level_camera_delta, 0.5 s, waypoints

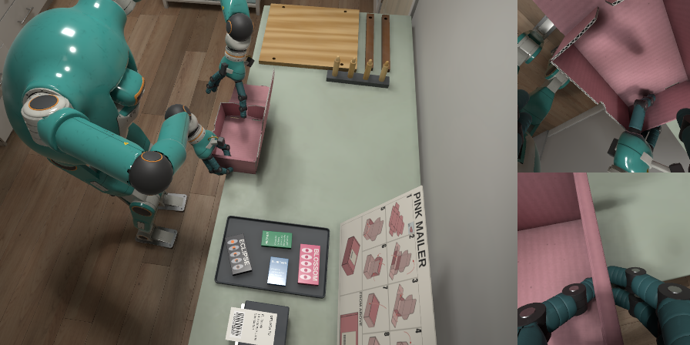R -130 1075 660, 52 83 -19, -33 -1 -95, 5, tips 0 -12 144, 12 8 145, -12 11 145. L -128 955 824, -23 92 -31, 68 -7 -73, 126, tips 0 78 144, 12 -76 145, -12 -76 145. Base. Camera 1095, -3 86 51, 100 3 0

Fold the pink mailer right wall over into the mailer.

R500501500500500500495t500512495i500492496m500492497 L485517595459465514500t500522485i500477486m500477486 B500500500
